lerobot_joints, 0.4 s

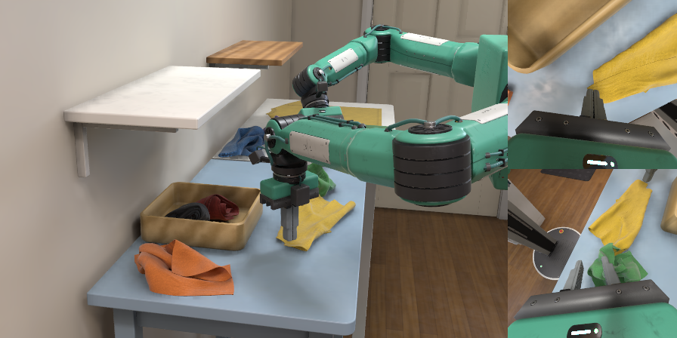R joints 97 42 -105 107 -49 60 109, 487 -68 900, -34 56 -76, 85 52 1, 36. L joints 87 59 -95 111 89 -83 8, 530 293 831, -3 -4 -100, -70 -71 5, 0. Torso joints 536. Base. Camera 376 1408 1328, 19 -93 -31, -98 -21 1
{"right_j1.pos": 97.2, "right_j2.pos": 42.1, "right_j3.pos": -104.7, "right_j4.pos": 107.4, "right_j5.pos": -49.3, "right_j6.pos": 60.1, "right_j7.pos": 108.8, "right_grip.pos": 33, "left_j1.pos": 87.1, "left_j2.pos": 58.7, "left_j3.pos": -95.0, "left_j4.pos": 111.2, "left_j5.pos": 88.5, "left_j6.pos": -82.8, "left_j7.pos": 7.7, "left_grip.pos": 0, "t1.pos": 536.4, "forward.pos": 0.0, "left.pos": 0.0, "turn_left.pos": 0.0}

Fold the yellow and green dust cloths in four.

{"right_j1.pos": 97.1, "right_j2.pos": 42.0, "right_j3.pos": -104.7, "right_j4.pos": 107.4, "right_j5.pos": -49.3, "right_j6.pos": 60.1, "right_j7.pos": 108.8, "right_grip.pos": 33, "left_j1.pos": 87.3, "left_j2.pos": 58.7, "left_j3.pos": -95.1, "left_j4.pos": 110.7, "left_j5.pos": 89.3, "left_j6.pos": -82.8, "left_j7.pos": 7.2, "left_grip.pos": 18, "t1.pos": 536.6, "forward.pos": -0.1, "left.pos": -0.1, "turn_left.pos": 0.0}
